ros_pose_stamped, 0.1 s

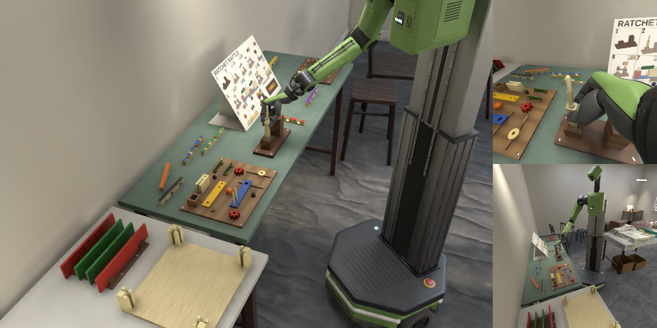R 401 -379 119, 47 35 -81, 61 -79 1, 6, tips 16 32 125, 16 60 126, 6 45 62, -10 43 56. Base. Camera 1091 1041 1131, -30 -73 -61, -91 41 -5
pose: {position: {x: 0.4006, y: -0.3788, z: 0.1187}, orientation: {x: -0.900, y: -0.309, z: -0.293, w: 0.095}}
gripper: {position: 0.0057}
thumb: {thumb_x: 0.0155, thumb_y: 0.0317, thumb_z: 0.1246}
index: {index_x: 0.0158, index_y: 0.0598, index_z: 0.1258}
middle: {middle_x: 0.0065, middle_y: 0.0450, middle_z: 0.0625}
ring: {ring_x: -0.0100, ring_y: 0.0429, ring_z: 0.0560}
base: {forward: 0.0000, left: 0.0000, turn_left: 0.000}

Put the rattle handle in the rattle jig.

pose: {position: {x: 0.4007, y: -0.3786, z: 0.1009}, orientation: {x: -0.900, y: -0.309, z: -0.293, w: 0.095}}
gripper: {position: 0.0000}
thumb: {thumb_x: 0.0162, thumb_y: 0.0425, thumb_z: 0.1217}
index: {index_x: 0.0179, index_y: 0.0490, index_z: 0.1227}
middle: {middle_x: 0.0064, middle_y: 0.0450, middle_z: 0.0624}
ring: {ring_x: -0.0099, ring_y: 0.0421, ring_z: 0.0565}
